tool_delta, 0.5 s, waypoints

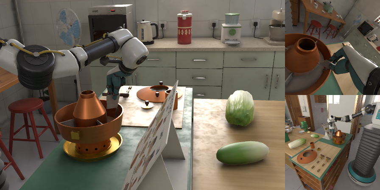R -125 383 1002, -14 99 2, -51 -9 85, 0, tips 15 40 124, 25 52 126, 5 54 125, -10 43 56, -22 41 51. Base. Camera 567, -1 36 93, 100 4 0

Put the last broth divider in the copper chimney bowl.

R499499508501508501500t503516494i497491496m500493497r500500500l500500500 B500500500
